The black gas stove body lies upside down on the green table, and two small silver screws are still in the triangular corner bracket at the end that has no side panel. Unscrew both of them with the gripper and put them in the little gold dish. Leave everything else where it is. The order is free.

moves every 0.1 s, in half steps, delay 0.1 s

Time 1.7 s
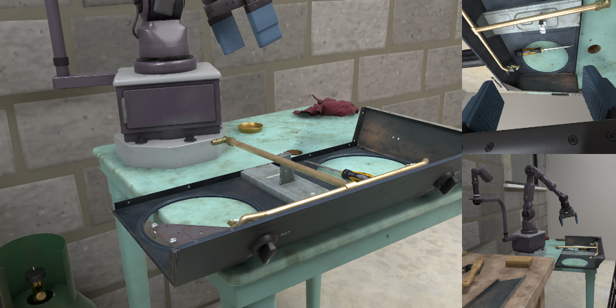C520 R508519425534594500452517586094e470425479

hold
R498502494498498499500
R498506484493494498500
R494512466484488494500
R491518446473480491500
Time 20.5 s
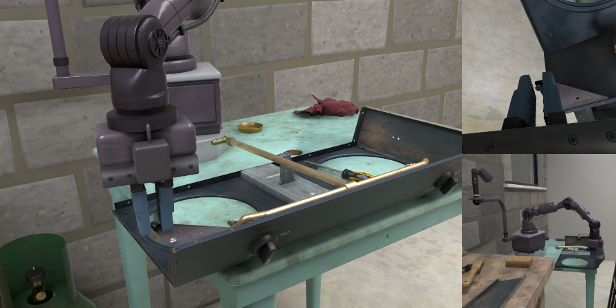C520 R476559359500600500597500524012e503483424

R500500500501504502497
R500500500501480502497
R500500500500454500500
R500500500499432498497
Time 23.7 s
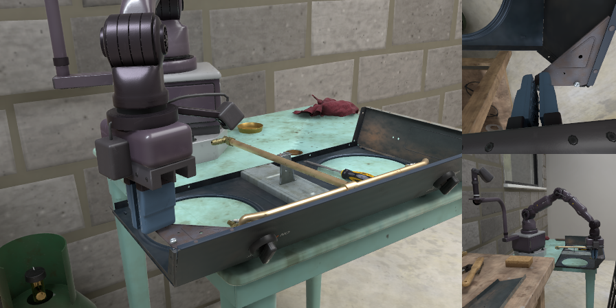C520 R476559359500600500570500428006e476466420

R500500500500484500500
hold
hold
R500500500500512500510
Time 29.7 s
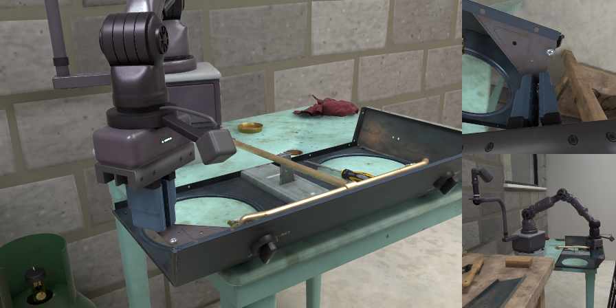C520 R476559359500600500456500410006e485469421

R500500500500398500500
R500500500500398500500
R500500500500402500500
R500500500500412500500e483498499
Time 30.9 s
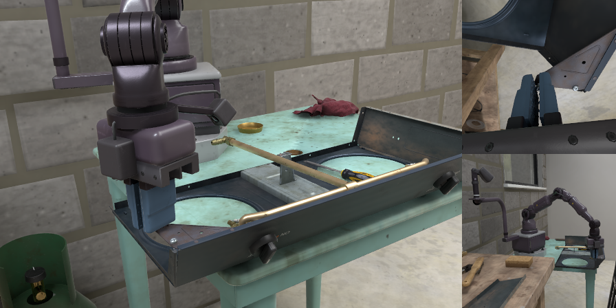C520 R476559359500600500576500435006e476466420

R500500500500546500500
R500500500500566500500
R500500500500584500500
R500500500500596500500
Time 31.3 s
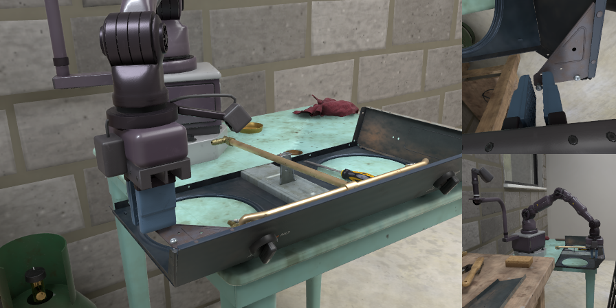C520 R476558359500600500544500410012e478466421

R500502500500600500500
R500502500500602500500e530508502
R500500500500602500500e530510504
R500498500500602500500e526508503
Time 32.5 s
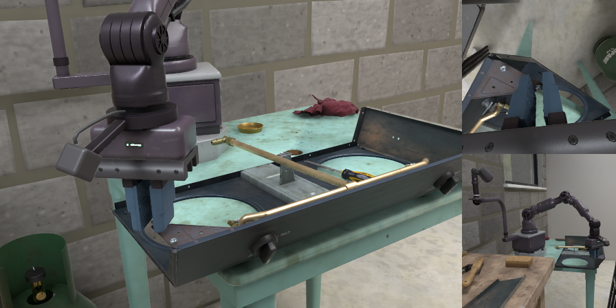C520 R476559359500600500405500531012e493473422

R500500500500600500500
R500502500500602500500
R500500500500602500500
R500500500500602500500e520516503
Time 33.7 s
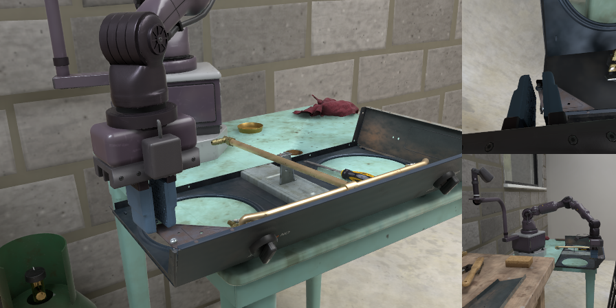C520 R476558359500600500587500549012e502481424

R500502500500554500500
R500500500501532502497
R500500500501504502497
R500500500500480500497
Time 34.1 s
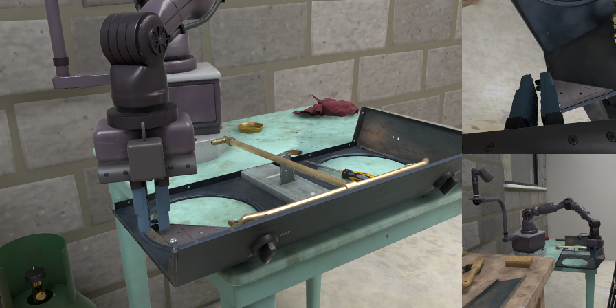C520 R476559359500600500599500516008e504484424

R500500500499454498500
R500500500500432500500
R500500500500416500500
R500500500500404500500e493490498
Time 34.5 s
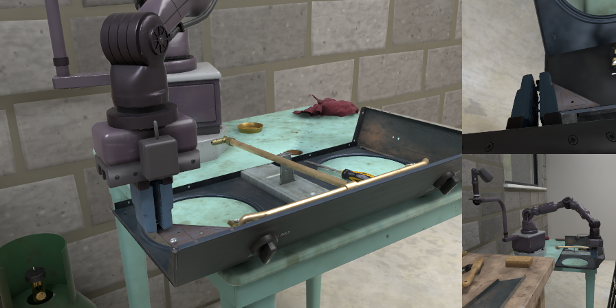C520 R476559359500600500584500554006e503482424

R500500500500400500500e494492500
R500500500500398500500e489488499
R500500500500398500500e487484498
R500500500500398500500e485486498
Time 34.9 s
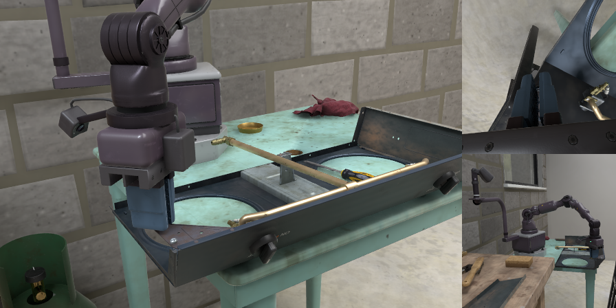C520 R476559359500600500523500597006e501480423

R500500500502398499500e485486498
R500500500502398499500e485486498
R500500500500398500500
R500500500500400500500
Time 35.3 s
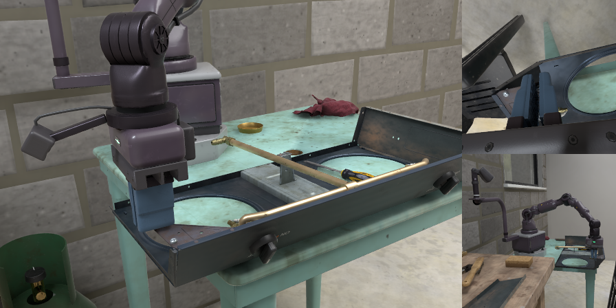C520 R476559359500600500448500585006e498476423

R501500502500400500500
R501500502500398500500
R501500502502398499500e484490496
R501500502502398499500e485492498
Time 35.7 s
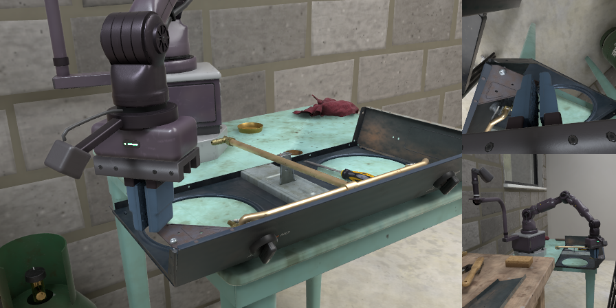C520 R476558359500600499403500524006e494473422

R501500502502398499500
R501500502500398500500
R501500502500400500500
R498500501500400500500
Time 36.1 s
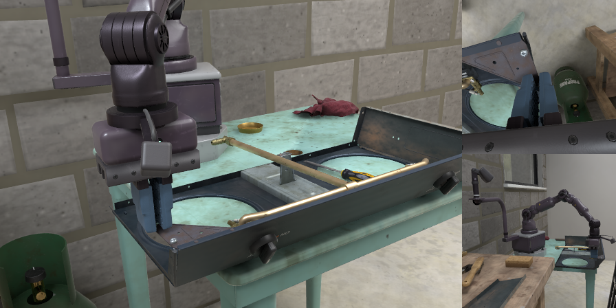C520 R476558359500600500414500449006e489470422

R498500501502398499500
R498500501501398502500e482494497
R498500501500398500500e485494498
R498500501500398500500
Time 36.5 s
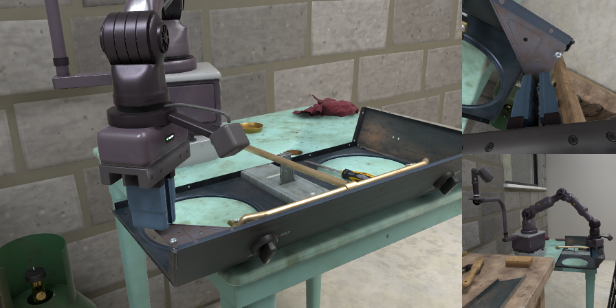C520 R476558359500600500475500403006e484468421

R500500500500400500500
R500498500500402500500
R500498500500410500500
R500498500500424500500
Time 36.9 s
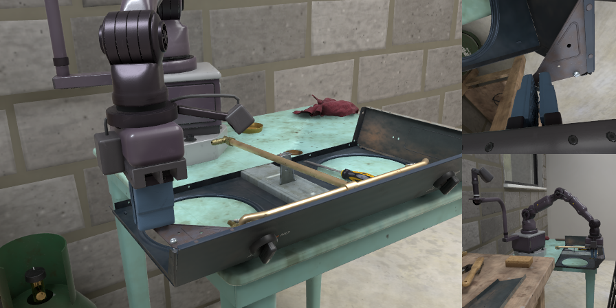C520 R476558359500600500555500417006e478466421

R500498500500446500500
R500498500500466500500
R500500500500484500500
hold
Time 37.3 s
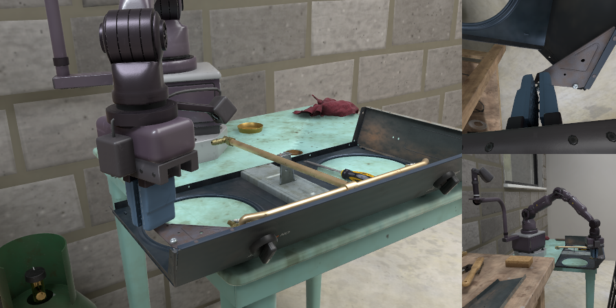C520 R476558359500600500577500436006e475466421

hold
hold
R502490501
R505478505496500499500
R515468516487498498500
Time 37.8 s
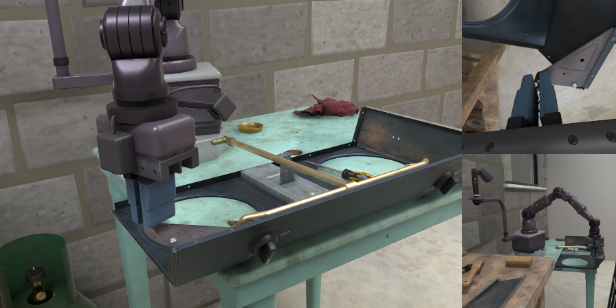C520 R476556360500600499577499436006e475464422

R527462530479494493500
R538464545470492490500
R546470558461490486500
R556476565460488482500
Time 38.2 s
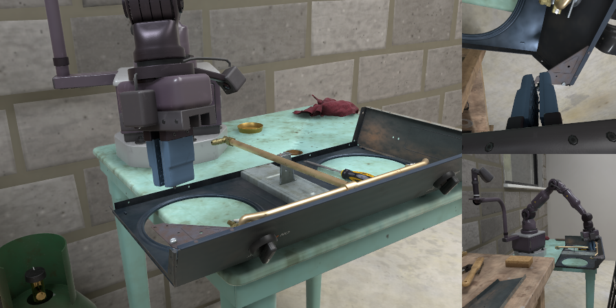C520 R483549367507598480579483442006e475452430

R562482572463486479500
R572486577473480479500
R583486578483476478500
R589490578494474479500
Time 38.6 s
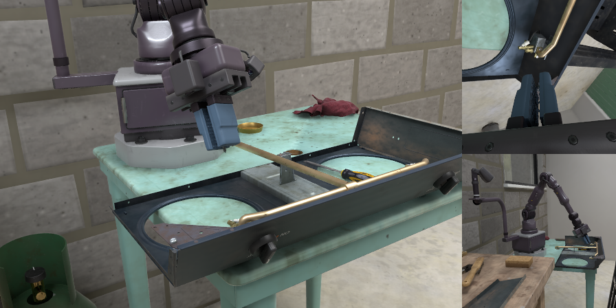C520 R498545384525588459581458459006e467440441

R592494580505472480500
R590496582512470484500
R586498583517468487500
R582500589522468490500
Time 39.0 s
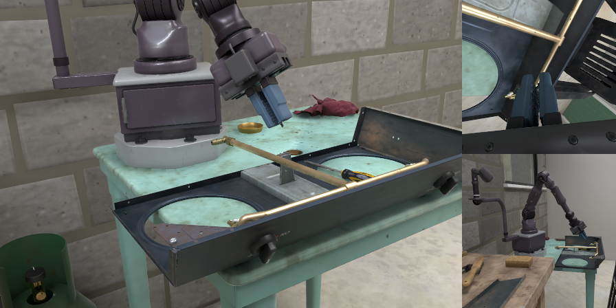C520 R518543402545584470582448476006e461440442

R575502593523470491500
R568504599524472495500
R561504603524474497500
R554504607523476500500
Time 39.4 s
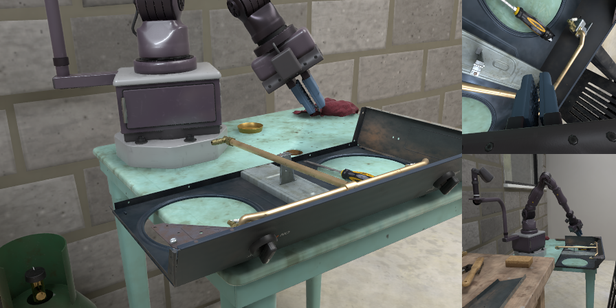C520 R534543423553585495584447485006e464442439

R547506611522476504500
R537506614523474506500
R529506615521476508500
R519508617520476511500
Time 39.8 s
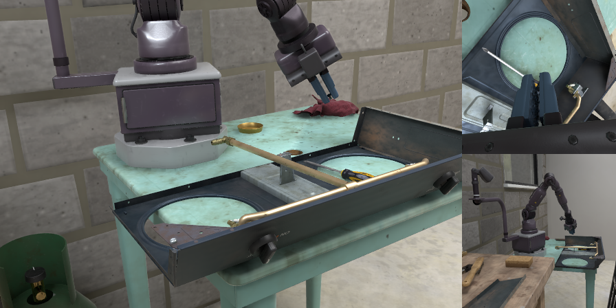C520 R543544448548585520587452493006e473443438

R509508620520476513500
R499510619519478515500
R487512616516478518500
R476516613514478519500
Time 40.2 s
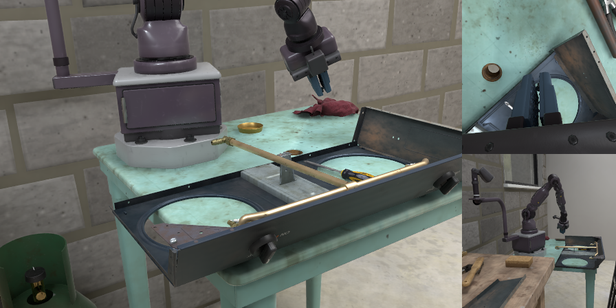C520 R544547475533586539593463503006e485444440

R465520610512478519500
R453528605510480522500e567512531
R443532598507480523500
R434538588504482522500
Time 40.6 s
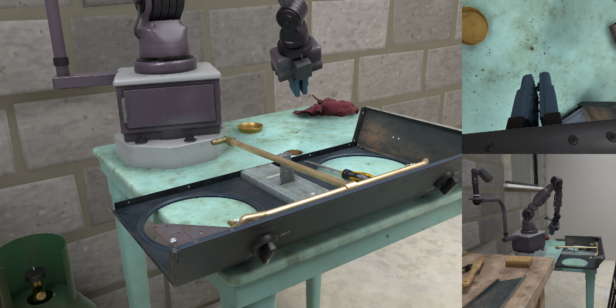C520 R535552499512586550596478515006e499446446

R430544576502484522500
R432544559500486521500
R435542543499488517500
R446536528498490513500
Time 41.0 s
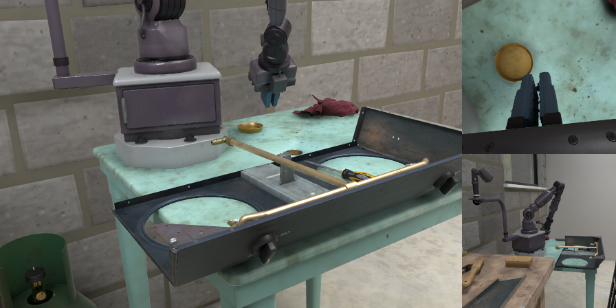C520 R518563516490586551596495528006e518455455

R459530518498492509500
R474522512499496504500
R483512507499498502500
R492504502499500502500
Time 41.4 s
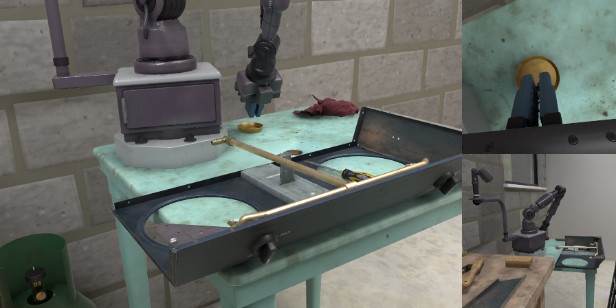C520 R512568518484586549595499531006e523460458

hold
hold
R499504502493500498500
R495508505487500498500
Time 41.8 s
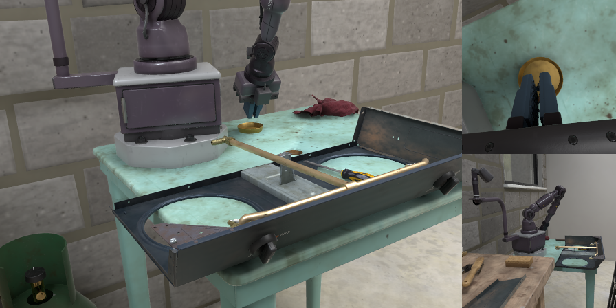C520 R511568519484586548595500531006e524461459

R493510506486500496500
R496510507488500495500
R498510509488500495500e511502530
R498510507488500495500e510510514
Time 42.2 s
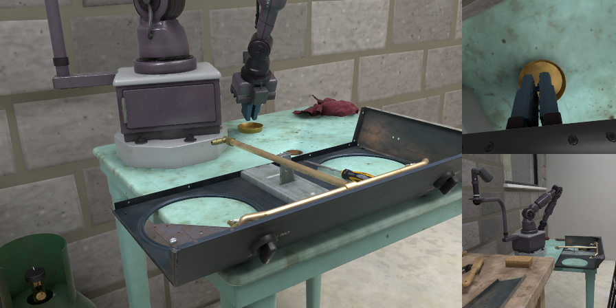C520 R510570520487591540595500531006e526459468

R493514506486500496500e516522504
R491518505484500494500e520532503
R491518505486500496500e520532503
R495516504491500498500e516530498
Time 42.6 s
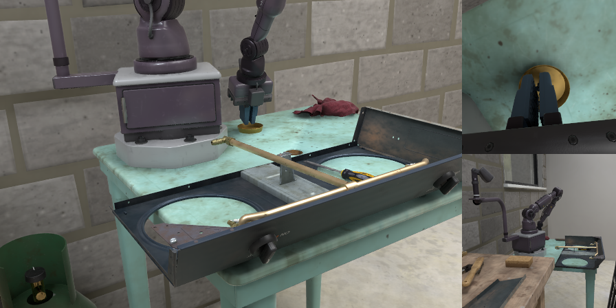C520 R509574522491595529595500531006e530463470

R499512502496500499500e510524493
R500508500498500499506e505518490
Re502510491
hold
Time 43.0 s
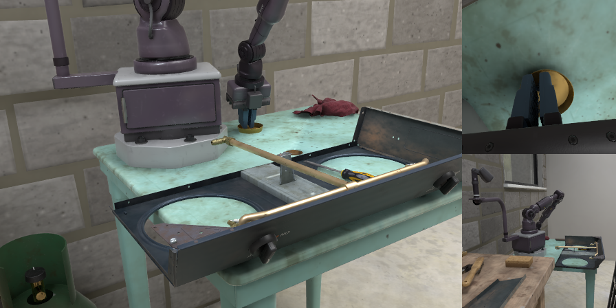C520 R508576522491596526595500531012e532469469

hold
hold
hold
R500490500
R504476501502500499500e486474494
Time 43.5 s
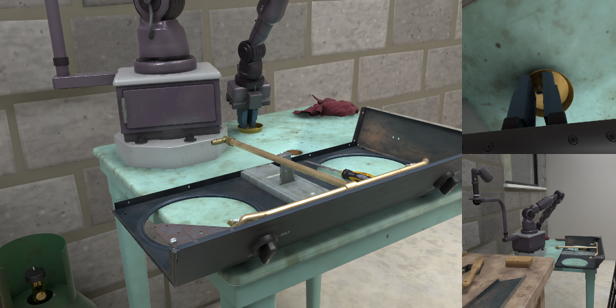C520 R508576522492596526595500531012e532469469

R521458500505502496500e468450490
R541442499509504493500e448416507
R559434489513508488500e429404506
R574432475518512482500e419418486
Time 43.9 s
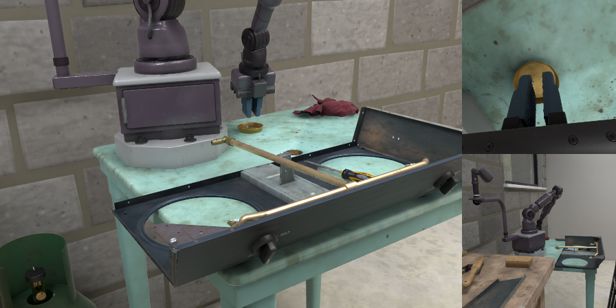C520 R513567522494595530595496530012e525457469

R577440457519516480500e424450447
R575452441518522476500e431480420
R570462426512528478500e435492417
R573464406511534480500
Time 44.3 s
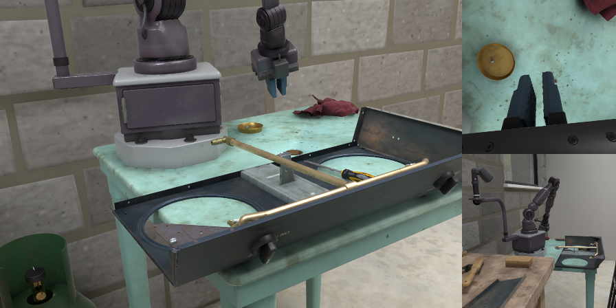C520 R528554514512590541596480517012e509444461

R562472397506536486500
R551480394504536491500
R541484388502538493500
R529488383500538494500
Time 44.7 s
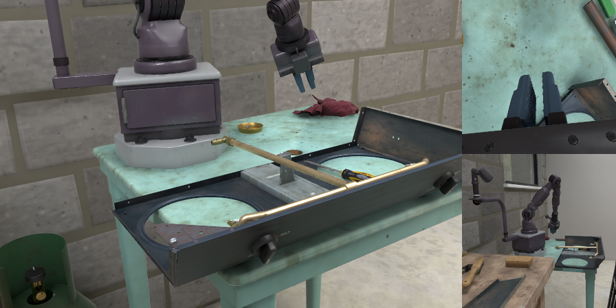C520 R542548492533586540594468490012e494443447

R518490380499538496500
R508492381499540498500
R497492380500540500500
R487492381502540499500e462494496
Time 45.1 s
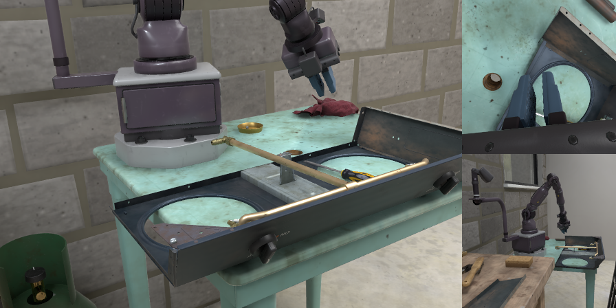C520 R547545465546584528586465463012e483442442

R478494381502540499500
R471494384502540499500
R466496387504542499500
R460496391506544498500
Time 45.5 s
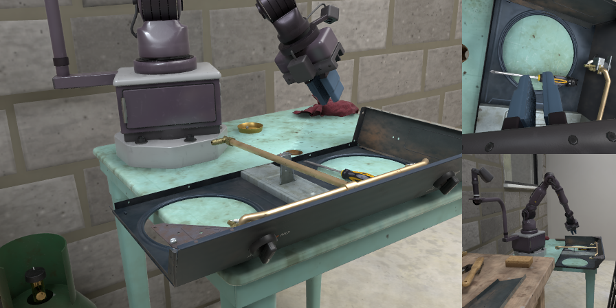C520 R542544439553584514570466438012e474441441

R453496393506544500500
R447498395508544500500e481500499
R444500398510546497500
R440500401512548497500
